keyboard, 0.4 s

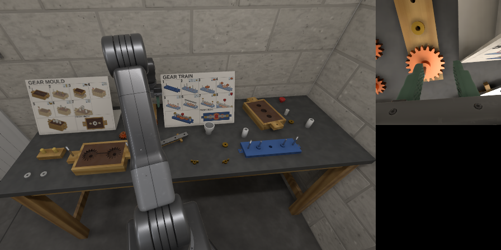R -190 570 767, 1 100 1, 100 -1 10, 40. Base. Camera 705, 0 69 73, 100 0 0

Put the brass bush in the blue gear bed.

> a36 f28 w34 k1
